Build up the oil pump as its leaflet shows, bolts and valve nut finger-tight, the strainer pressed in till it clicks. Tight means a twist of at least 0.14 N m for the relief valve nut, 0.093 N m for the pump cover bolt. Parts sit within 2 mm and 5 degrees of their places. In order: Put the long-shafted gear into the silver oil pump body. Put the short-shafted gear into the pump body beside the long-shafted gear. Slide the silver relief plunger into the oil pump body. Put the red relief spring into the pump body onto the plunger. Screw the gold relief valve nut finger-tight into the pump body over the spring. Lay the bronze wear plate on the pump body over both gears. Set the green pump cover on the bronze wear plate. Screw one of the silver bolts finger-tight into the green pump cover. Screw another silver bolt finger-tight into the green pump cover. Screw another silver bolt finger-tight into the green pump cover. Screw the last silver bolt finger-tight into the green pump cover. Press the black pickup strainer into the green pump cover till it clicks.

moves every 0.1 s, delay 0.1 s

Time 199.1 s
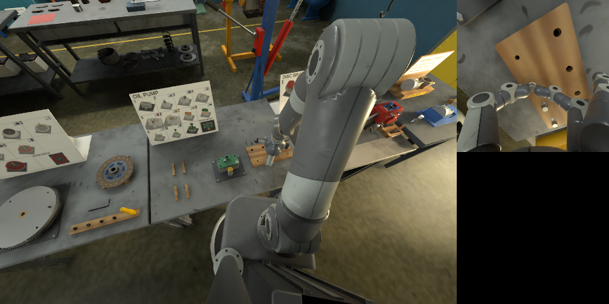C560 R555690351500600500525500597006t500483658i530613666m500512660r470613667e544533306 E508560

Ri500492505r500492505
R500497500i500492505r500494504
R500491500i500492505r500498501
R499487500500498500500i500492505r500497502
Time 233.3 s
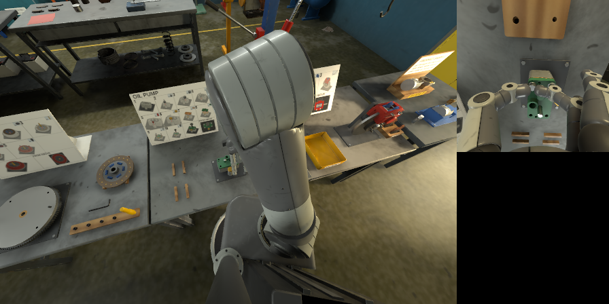C560 R507678347500600500526500403005t500484658i530600675m500513661r470600675e506531286 E508560

Rt500503498m500494497
R499500500500495500500t500500501m500499500
R499500500500475500500t500498500m500502500
R499500500500455500500t500497500m500503500
R501500501500447500500t500495500m500504500
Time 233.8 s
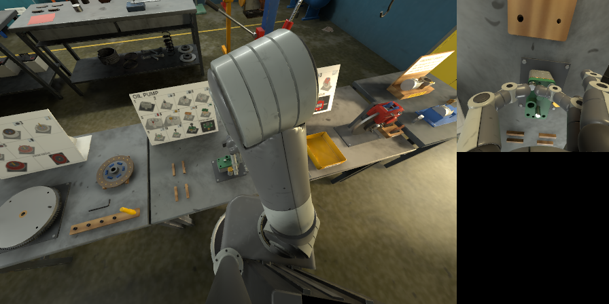C560 R507678347500600500550500414007t500483659i530600675m500514661r470600675e510530287 E508560

R501500501500446500500t500497500m500504500
R500500501500446500500i500505497r500505497
R500500500500446500500t500500499i500514491m500502499r500514491
R500500500500447500500i500519487m500500499r500519487
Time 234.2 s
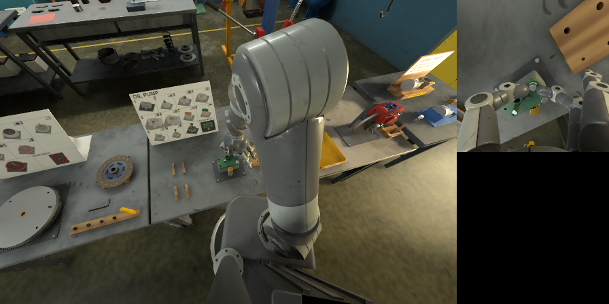C560 R507678348500600500598500480014t500480659i530602674m500518661r470602674e516529290 E508560

R500500500500447500500i500518487r500518487
R500500500500447500500i500512491r500512491
R500500499500447500500
R501500500500446500500
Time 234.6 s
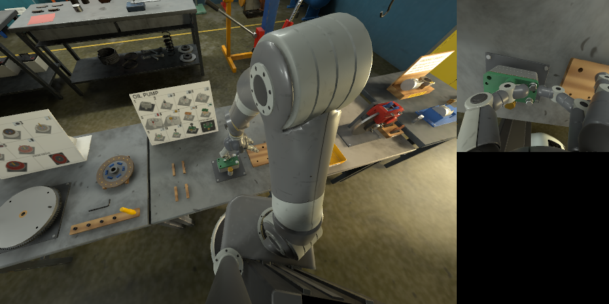C560 R506678348500600500581500559014t500481658i530622660m500518660r470622660e521528292 E508560

R500500500500446500500i500501499r500501499
R500500500499447500500i500501499r500501499
R500500500499447500500i500502498r500502498
R500500500500447500500
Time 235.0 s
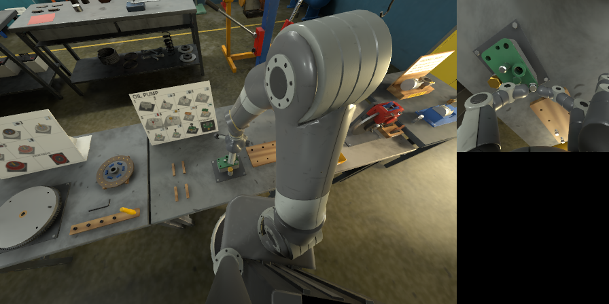C560 R507678348500600500510500600014t500480658i530623658m500518660r470623658e526528294 E508560

R500500500500447500500
R500500500500447500500
R500500500500450500500
R500500500500470500500
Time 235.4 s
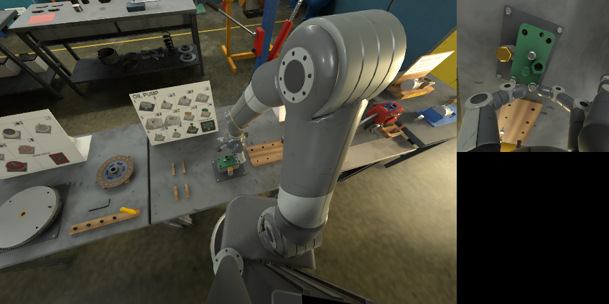C560 R506678348500600500433500575014t500480658i530625657m500518660r470625657e531528295 E508560

R500500500500491500500
hold
hold
R500500499500477500500t500505500m500495500
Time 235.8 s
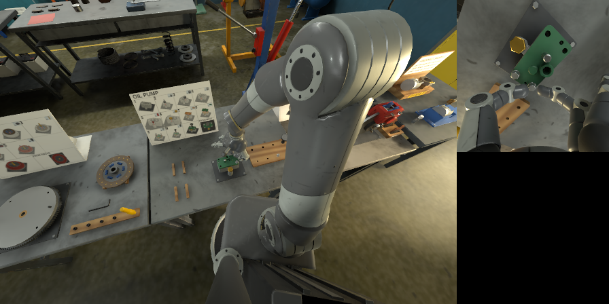C560 R506678348500600500421500562014t500480658i530625657m500518660r470625657e531528296 E508560

R500500499500458500500
R501499500499471500500m500495500
R500499501500491500500t500499500m500495500
Rm500495500
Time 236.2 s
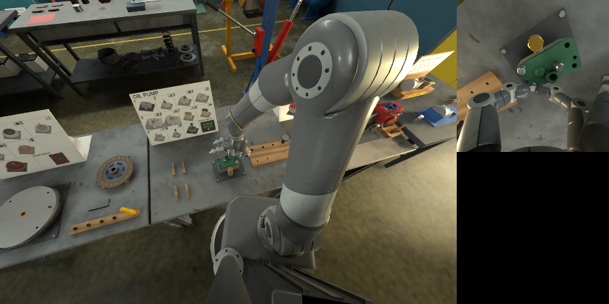C560 R506678348500600500403500525006t500484658i530625657m500513660r470625657e534528297 E508560

R499500500500505500500t500500499m500498499
R501501500499524500500t500504498i500497503m500496497r500497503
R501501500500544500500t500507497i500493506m500493495r500493506
R500500500500553500500t500507497m500491495
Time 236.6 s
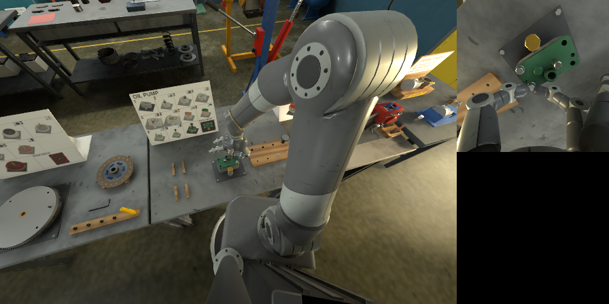C560 R506678348500600500413500549006t500483658i530624658m500512660r470624658e532528296 E508560

R500500499500554500500i500492506m500490495r500492506
R500500499500553500500i500492506m500490494r500492506
R500500499500553500500i500492506r500492506
R500500499500554500500i500492505r500492505
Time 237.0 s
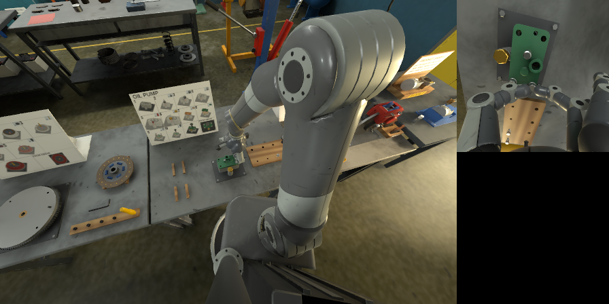C560 R507678348500600500478500597005t500484658i530614665m500512661r470614665e527528294 E508560

R500500499500554500500i500492505r500492505
R500500499500553500500i500492505r500492505
R499500499500553500500i500492505r500492505
R499500499500553500500i500492504r500492504
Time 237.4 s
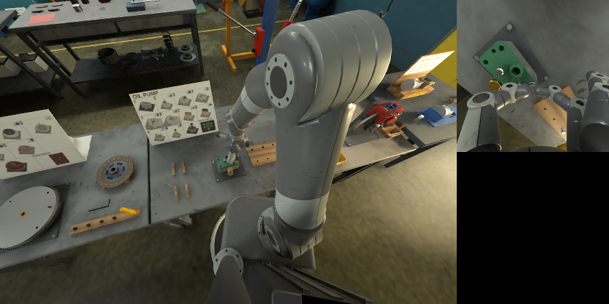C560 R507678348500600500557500582005t500484658i530605671m500512661r470605671e523528293 E508560

R499500499500553499500
R499500499500554499500
R499500499500553500500i500496502r500496502e484502494
R499500499500553500500
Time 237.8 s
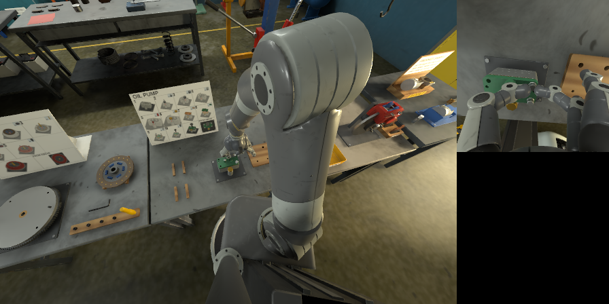C560 R507678348500600500599500512005t500484658i530598675m500513661r470598675e517529290 E508560

R499500500500554500500
R499500500500554500500
R499500500500553500500
R499500500500553499500
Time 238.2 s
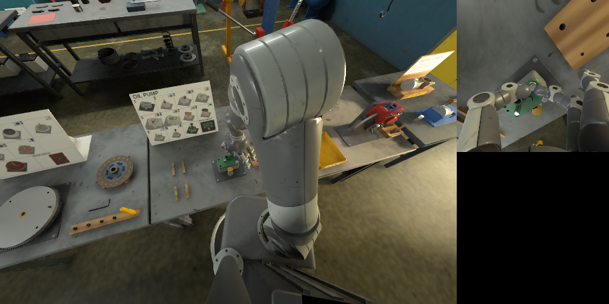C560 R507678347499600500575500434005t500484658i530595676m500513661r470595677e511530288 E508560

R498500500500549499500
R499500500500530500500
R499500500500510500500
hold
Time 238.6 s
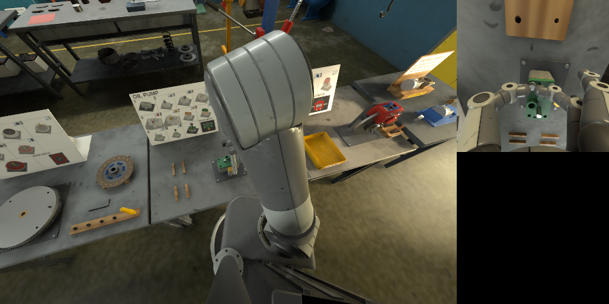C560 R507678347500600500527500404005t500484658i530595677m500513661r470595677e506531286 E508560

hold
Rt500504497m500492495
R499500500500495500500t500502499m500497498
R499500500500475500500t500499500m500501500
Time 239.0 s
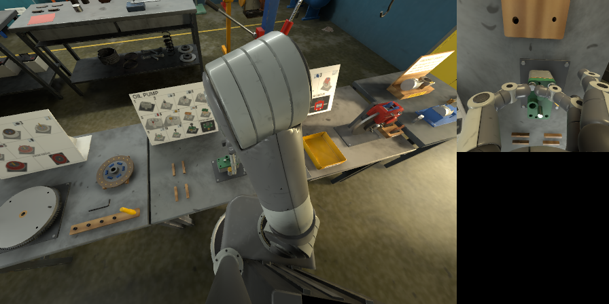C560 R507678347500600500529500404006t500484658i530595677m500513661r470595677e506531286 E508560

R499500500500455500500t500498500m500502500
R500500501500447500500t500496500m500504500
R501500501500445500500m500504500
R501500501500446501500m500503500
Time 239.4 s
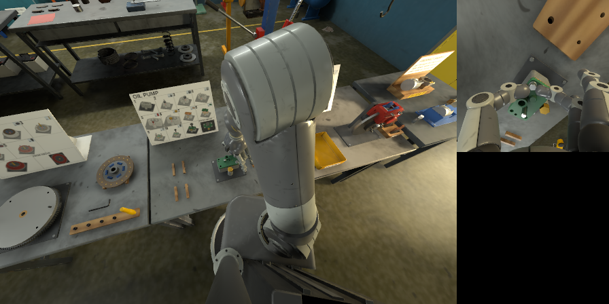C560 R507678348500600500587500451012t500481658i530595677m500516661r470595677e513530289 E508560

R501500500500447501500i500510495m500502500r500510495
R500500500500446500500i500517491r500517491
R500499500500446500500i500521487m500500499r500521487
R500500499499447500500i500515490r500515490
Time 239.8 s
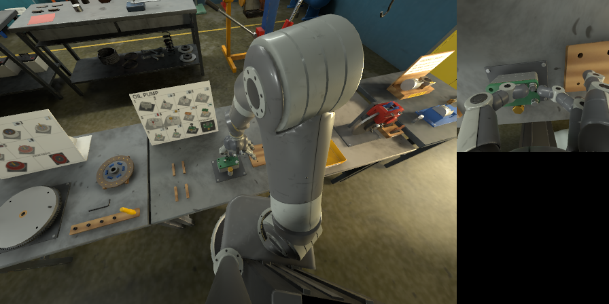C560 R507678348500600500595500532014t500481657i530609669m500518661r470609669e519528291 E508560

R500501499500447500500i500511492r500511492
R500501500500447500500i500506495r500506495
R500500500500447500500i500505496r500505496
R500499500500446500500i500503497r500503497
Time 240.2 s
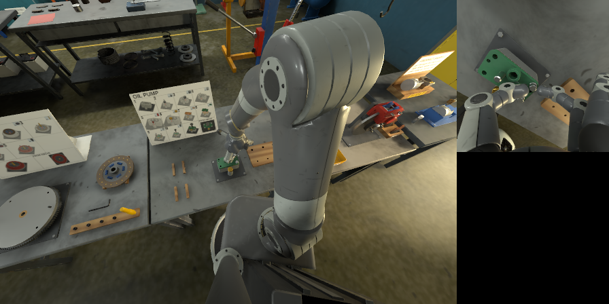C560 R507678348500600500540500591014t500480658i530619662m500517660r470619662e524528293 E508560

R500500500500446500500i500503497r500503497
R500500500500447500500i500505496r500505496
R500500500500447500500i500503497r500503497
R500500500500447500500i500503497r500503497
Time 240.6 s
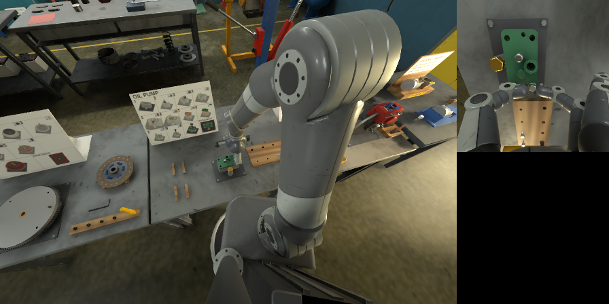C560 R506678348500600501459499591014t500480658i530620661m500517660r470620662e529528295 E508560

R500500500500451500500i500505496r500505496
R500500500499470500500i500505496r500505496
R500500500499490500500i500508493r500508493
Ri500505496r500505496
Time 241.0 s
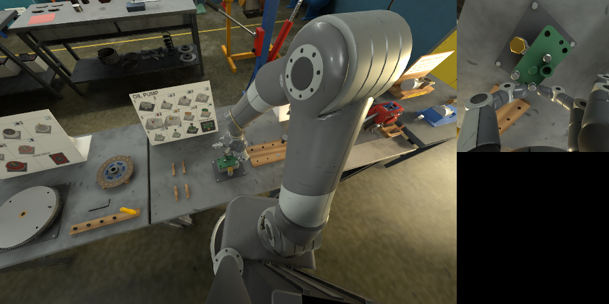C560 R506678348500600500421500561014t500480658i530623659m500517660r470623659e532528296 E508560

hold
R500500500500497500500t500504500m500496500
R500500500500478500500t500505500m500495500
R500500499500461500500
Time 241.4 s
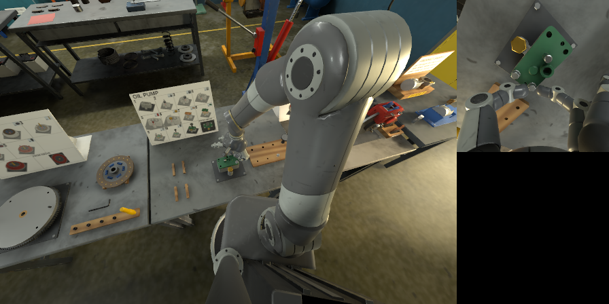C560 R506678348500600500413500549010t500482658i530625657m500515660r470623658e533529297 E508560

R500499500501471500500t500499500m500495500
Rm500495500
R500500500t500502498i500499501m500496498r500501499
R501501500499505500500t500509495i500495504m500488492r500498501
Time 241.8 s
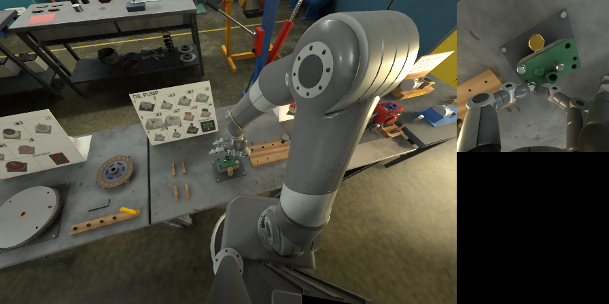C560 R506678348500600501403500525006t500482658i530625657m500511661r470623659e534528297 E508560

R501500500499524500500t500514492i500493506m500481486r500495505
R500500500500544500500t500515491i500493506m500478484r500492506
R500500499500552500500t500516491i500492506m500476484r500492506
R500500499500554500500i500492506r500492506
